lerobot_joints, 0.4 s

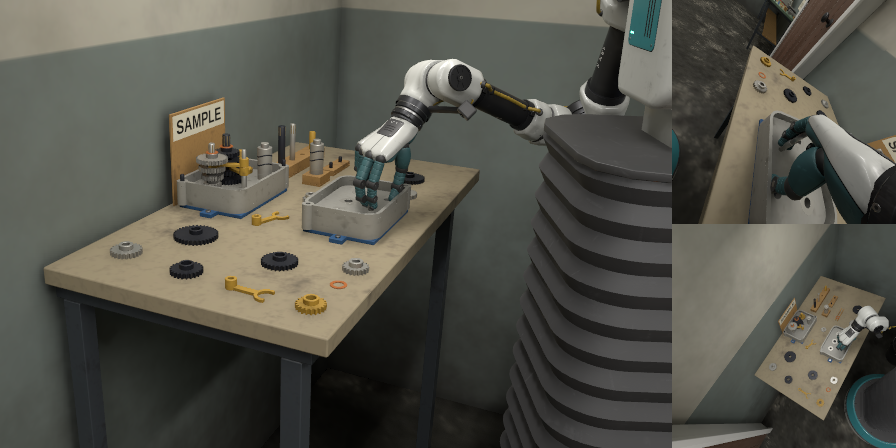R joints -8 29 127 47 -76 -26, 380 -233 851, 8 2 -100, 70 71 7, 45, tips 15 15 124, 23 74 125, 7 77 125, -10 40 66, -21 39 60. Torso joints 359. Base. Camera 461 963 1261, 0 -93 -36, -100 -1 4
{"j1.pos": -7.6, "j2.pos": 28.6, "j3.pos": 127.4, "j4.pos": 46.8, "j5.pos": -75.7, "j6.pos": -26.5, "grip.pos": 47, "thumb_x.pos": 14.8, "thumb_y.pos": 15.3, "thumb_z.pos": 123.9, "index_x.pos": 22.9, "index_y.pos": 74.4, "index_z.pos": 125.0, "middle_x.pos": 6.7, "middle_y.pos": 76.7, "middle_z.pos": 124.9, "ring_x.pos": -9.6, "ring_y.pos": 40.3, "ring_z.pos": 65.6, "little_x.pos": -21.3, "little_y.pos": 39.3, "little_z.pos": 59.6, "t1.pos": 358.6, "forward.pos": 0.0, "left.pos": 0.0, "turn_left.pos": 0.0}

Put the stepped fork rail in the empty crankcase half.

{"j1.pos": -7.6, "j2.pos": 28.4, "j3.pos": 126.8, "j4.pos": 47.2, "j5.pos": -74.5, "j6.pos": -27.0, "grip.pos": 54, "thumb_x.pos": 16.1, "thumb_y.pos": 11.3, "thumb_z.pos": 125.1, "index_x.pos": 22.4, "index_y.pos": 76.5, "index_z.pos": 125.3, "middle_x.pos": 7.2, "middle_y.pos": 76.2, "middle_z.pos": 125.7, "ring_x.pos": -9.7, "ring_y.pos": 40.5, "ring_z.pos": 64.8, "little_x.pos": -20.9, "little_y.pos": 38.8, "little_z.pos": 58.9, "t1.pos": 358.4, "forward.pos": 0.3, "left.pos": 0.2, "turn_left.pos": 0.1}
